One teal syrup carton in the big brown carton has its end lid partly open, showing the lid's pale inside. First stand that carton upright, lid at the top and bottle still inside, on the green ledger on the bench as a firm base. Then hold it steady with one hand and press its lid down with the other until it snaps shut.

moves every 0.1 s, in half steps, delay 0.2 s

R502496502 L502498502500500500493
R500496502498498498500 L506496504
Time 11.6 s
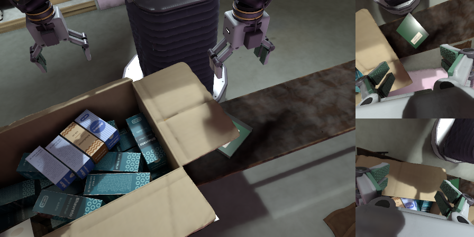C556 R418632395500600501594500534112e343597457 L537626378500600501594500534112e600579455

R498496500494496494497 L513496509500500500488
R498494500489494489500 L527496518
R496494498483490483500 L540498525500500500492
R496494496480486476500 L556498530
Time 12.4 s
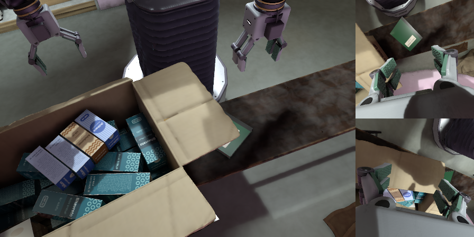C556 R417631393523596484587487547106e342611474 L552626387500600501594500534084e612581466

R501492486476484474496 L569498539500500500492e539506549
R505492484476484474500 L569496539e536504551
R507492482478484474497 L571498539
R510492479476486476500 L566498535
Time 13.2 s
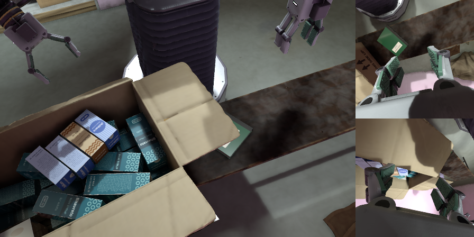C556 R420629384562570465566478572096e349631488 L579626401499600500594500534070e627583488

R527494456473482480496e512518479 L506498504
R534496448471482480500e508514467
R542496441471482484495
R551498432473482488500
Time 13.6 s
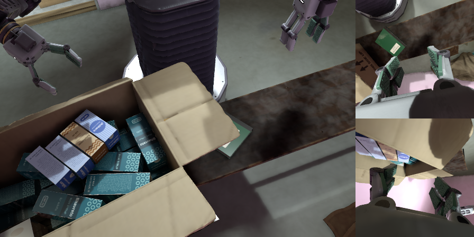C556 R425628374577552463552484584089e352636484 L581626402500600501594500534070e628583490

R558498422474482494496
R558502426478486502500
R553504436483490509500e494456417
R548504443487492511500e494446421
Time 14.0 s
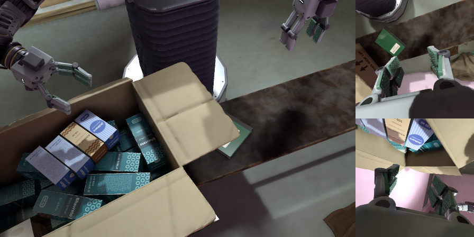C556 R437629357584542465539498592080e352634467 L581626402500600501594500534070e628583490

R539502455489494513500
R528504470493496514500
R524502476495498514500e497456456
R522502478495500512500e495448460
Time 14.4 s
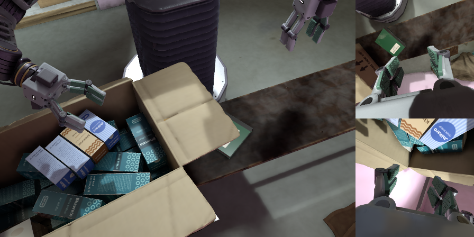C556 R446631347582546467534508594080e352624453 L581626402500600501594500534070e628583490

R522502478495500512500
R522506480497498514500
R520506479497498518500e523506460
R520504479497500518500e533526460
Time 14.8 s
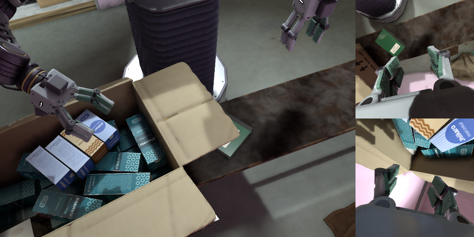C556 R451633341578553466531514594080e352616445 L581626402500600501594500534070e628583490

R522506480497500518500e539532459
R524508476496500524500e548538453
R528512474498500530500e562544444
R528512472498500534500e565532441
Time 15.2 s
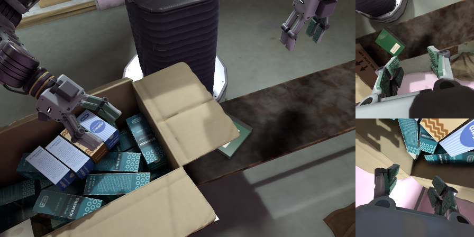C556 R454635337571561466528519594080e357620439 L581626402500600501594500534070e628583490

R528512474497500538500e559510440
R522512480497502538500e552498446
R519512483497502538500
R517514487497500538500
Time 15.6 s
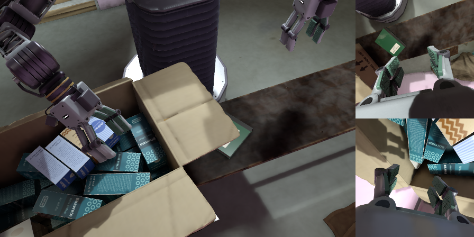C556 R460638331554577465522527594080e369626427 L581626402500600501594500534070e628583490

R515514489497500538500
R513514491497500538500
R511512493497500538500
R508514495499498538500
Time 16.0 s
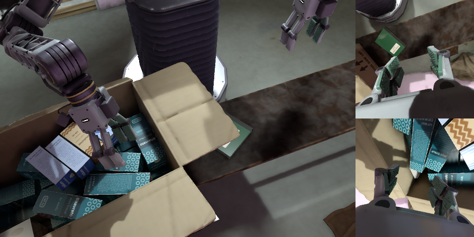C556 R463642327530588464513534593080e379624418 L581626402500600501594500534070e628583490

R508512499499498534500
R506508498498500528500 L500496502
R502504500499500520500
R500500502499500510500
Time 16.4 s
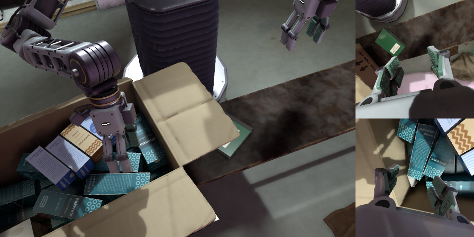C556 R465645326507593463502537593080e388622411 L582626402500600501594500534070e628583490

R500498502500500504500
hold
hold
hold
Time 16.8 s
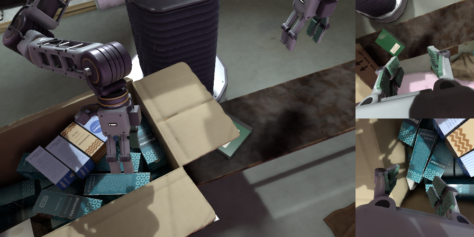C556 R466646326500593463500537593080e391621409 L582626402500600501594500534070e628583490

hold
hold
R500496504 L500494504
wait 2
R498496502
hold
R500498502498500500481
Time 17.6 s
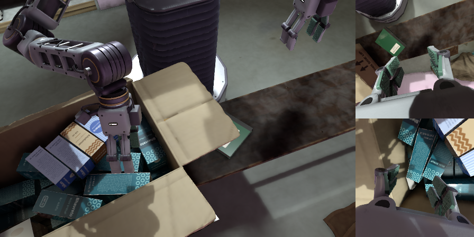C556 R466646326500593463500537593080e391621409 L582625402500600501594500534070e628583490

R506504500498500498500
R512512499498500496463
R520524497496500496500
R528532496494500494474
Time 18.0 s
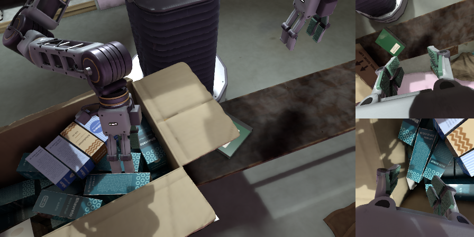C556 R466646326501593462500538593069e391621409 L582625402500600501594500534070e628583490

R530536496495500492500
R528536496495500492500
R524536498494500494500
R520534499496500496500
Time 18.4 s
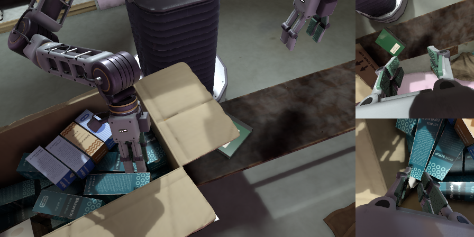C556 R472655325505591459502541591025e393626410 L582625402500600501594500534070e628583490

R510532501
R502528500
R498520500
R500510498
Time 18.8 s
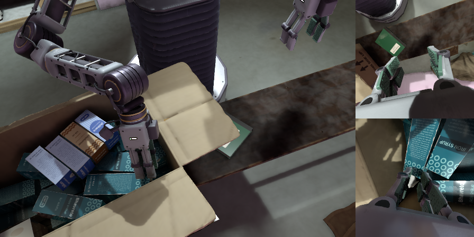C556 R476661324508590457503542590025e394628411 L582625402500600501594500534070e628583490

R501502492
R499498486
R499496482
R499496484
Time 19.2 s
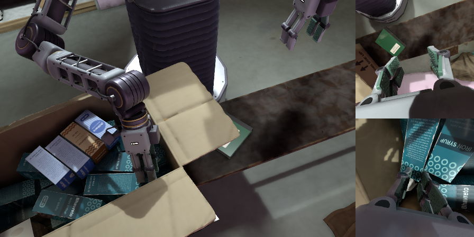C556 R476665323508590457503542591025e395629411 L582625402500600501594500534070e628583490

R499498488
R499496490
R500490496
R500482500498500498505
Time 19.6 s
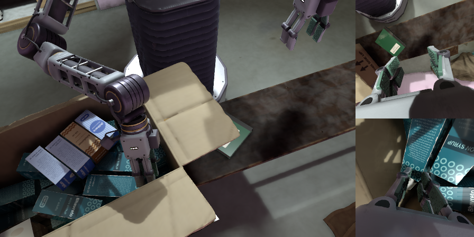C556 R476665321507591458503542591026e397629410 L582625403500600501594500534070e628583490

R496470502500500500500
R488466499504500502516
R472476496516500507500
R457490491525502512516
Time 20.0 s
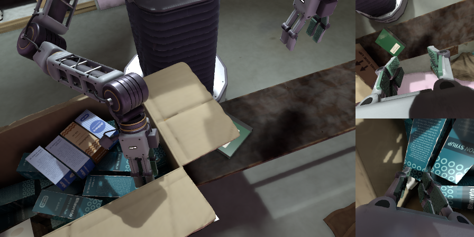C556 R475662320507591459504541591031e397628410 L582626402500600501594500534070e628583490

R451500486531504514500
R449504484533506516514
R447504484533506518500
R451502486531504516500
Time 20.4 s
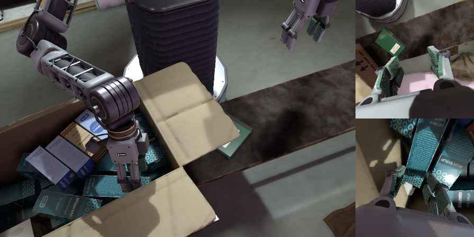C556 R466660318498597477503523597058e403622405 L582625402500600501594500534070e628583490

R461500491525502512500
R472498494515502509500
R486498499508502505500
hold
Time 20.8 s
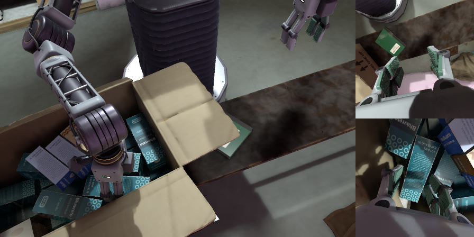C556 R457661315488599497504504600065e410617401 L582625402500600501594500534070e628582490

R500496502
hold
R500498502
R500502502
R500506502
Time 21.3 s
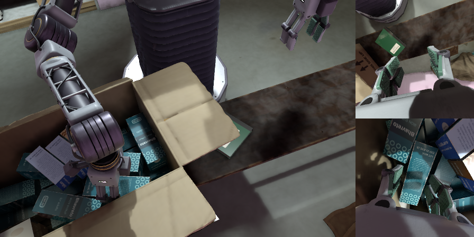C556 R456661314486599500505500600065e412616400 L582625402500600501594500534070e628582490

R502508504
R502508504
R502508504
R500510502500502500500
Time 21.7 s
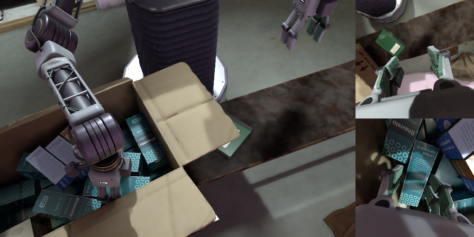C556 R456663314486599500505500600065e412616401 L582625402500600501594500534070e628583490

R500510502
R500508502
R498508502
R498506502
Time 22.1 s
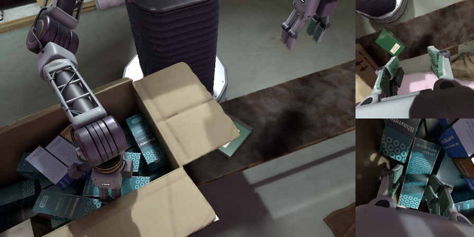C556 R456666315486599501505500600065e413617401 L582625402500600501594500534070e628583490

R500504504
R500500506
R499496508
R499496510
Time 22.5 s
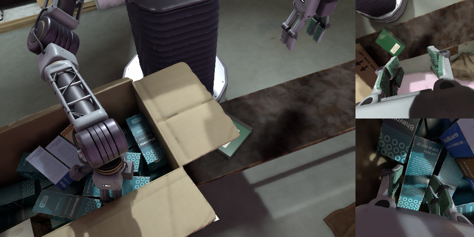C556 R456668315486599500505500600065e412618401 L582625402500600501594500534070e628583490

R500500506
R500504502
R500508500
R500508500
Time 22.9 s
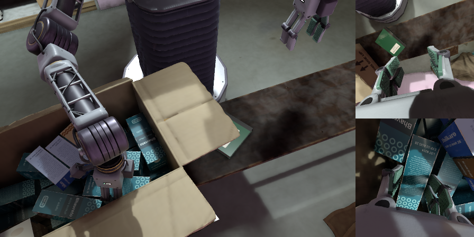C556 R456668315486599500506500600065e412619401 L582625402500600501594500534070e628583490

R500508500
R498510500
R498512502
R498512502
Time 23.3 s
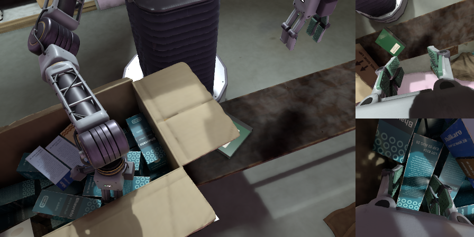C556 R456670315487599501506500600065e413619401 L582625402500600501594500534070e628582490

R500508502
R500508500498500500494
R500504504
R500500506
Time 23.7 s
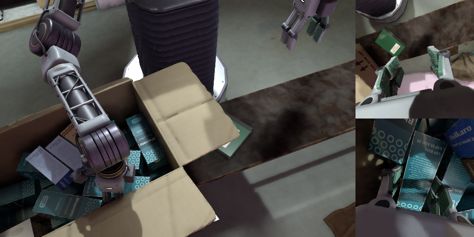C556 R456672315486599501506500600065e413620402 L582626402500600501594500534070e628583490

hold
hold
R500494502500500500493
hold
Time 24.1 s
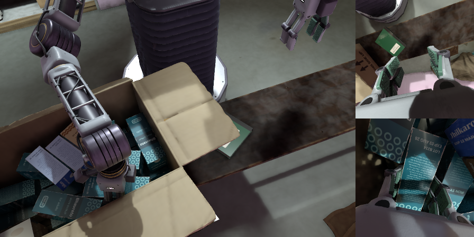C556 R456674315486599500505500600059e412621402 L582625402500600501594500534070e628583490

hold
hold
R498496502500500500495
hold
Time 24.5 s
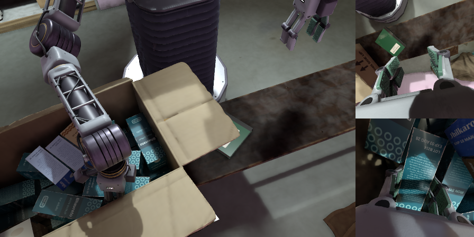C556 R456673315486599501505500600056e413620402 L582625402500600501594500534070e628583490

hold
hold
hold
R500494502500500500504
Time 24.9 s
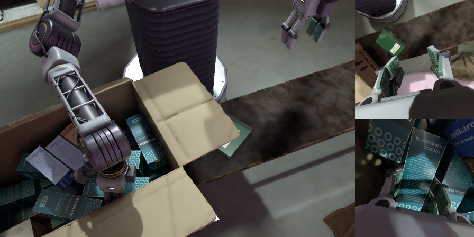C556 R456673315486599501505500600056e413620402 L582625402500600501594500534070e628583490

R498494502
hold
hold
hold
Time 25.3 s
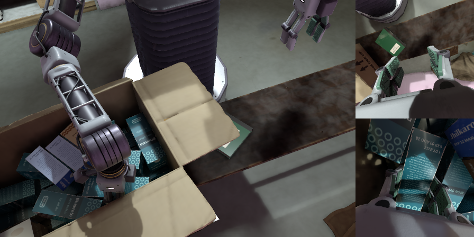C556 R456673315486599501505500600056e412620402 L582625402500600501594500534070e628583490

R500486502
R500476502
R500462502
R500446504
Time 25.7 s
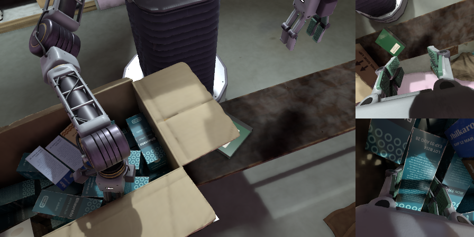C556 R456672315486599501505500600056e412620402 L582625402500600501594500534070e628583490

R500430504
R498416504
R498408504e503458486
R496406506
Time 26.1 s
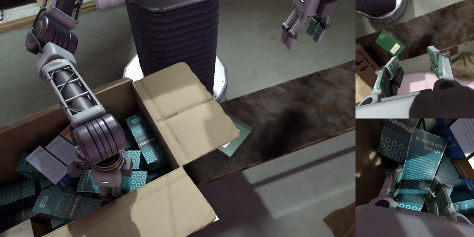C556 R456663315486599500505500600056e411617401 L582625402500600501594500534070e628583490

R493408512
R493414518
R495432518e494472496
R497454516e492470495
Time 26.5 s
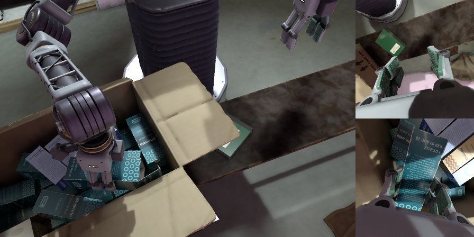C556 R455642317486599500505500600056e409608399 L582625402500600501594500534070e628583490

R497476510
hold
hold
hold
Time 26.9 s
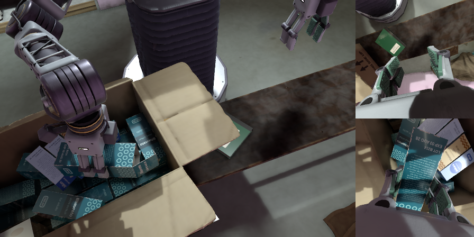C556 R454634319486599501505500600056e407605399 L582625402500600501594500534070e628583490

hold
hold
hold
hold
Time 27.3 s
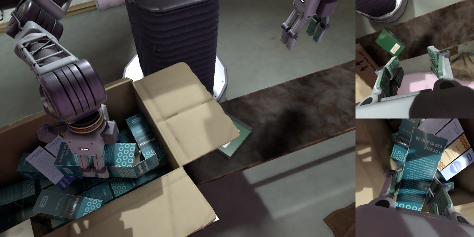C556 R454634319486599501505500600056e407605399 L582626402500600501594500534070e628583490

hold
R513488509498504498500e502490498
R527478514499508492500e498480498
R546464523497512484500e494470496
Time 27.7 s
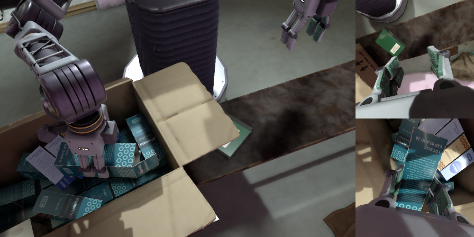C556 R454634319486599501505500600056e407605399 L582625402500600501594500534070e628583490

R564452533498518478500e494470498
R579448542496520474500e500482496
R587448547496520474500e506498498
R589450549496520474500e510508499
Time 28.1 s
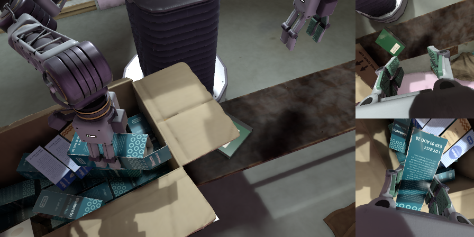C556 R466627324499600499516501599056e404599399 L582625402500600501594500534070e628582490

R590452553494522473500e512514499
R588456557492522473500e508518501
R588460559492520473500e508516501
R588466563492520473500
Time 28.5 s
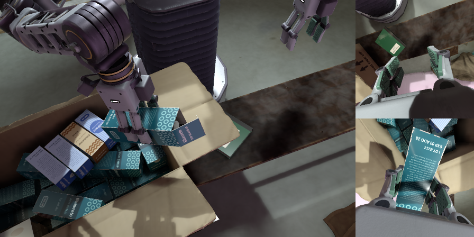C556 R485618334518598493532501595056e405602399 L582625402500600501594500534070e628582490

R587472565490520475500
R585478568488522475500
R583484570486522475500
R579494572486522475500
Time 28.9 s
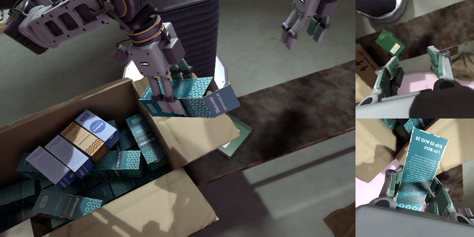C556 R501613346532593484544501590056e406605399 L582625402500600501594500534070e628583490

R577502572484522475500
R573512574484522475500e523546508
R567520571482522477500e527550510
R563532571482522479500
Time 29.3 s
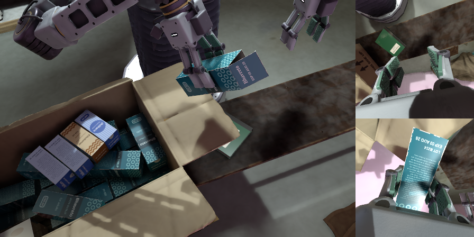C556 R521612363545582464561501579056e410614400 L582625402500600501594500534070e628583490

R557538570480522478500
R547550568480522478500
R539560563478522478500
R532570556477518480500
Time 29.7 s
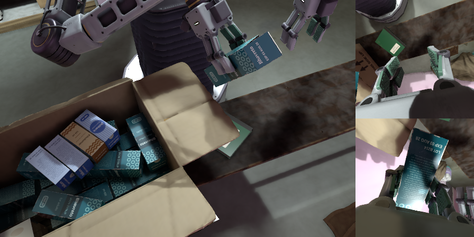C556 R535620378549567445574501568056e416625403 L582626402499600501594500534070e628582490

R528578554477514482500e516556529
R519586545477510484500e502552530
R511594539479506484500e489552535 L496498500
R502598530479502484500e477548536 L484498499500498500500
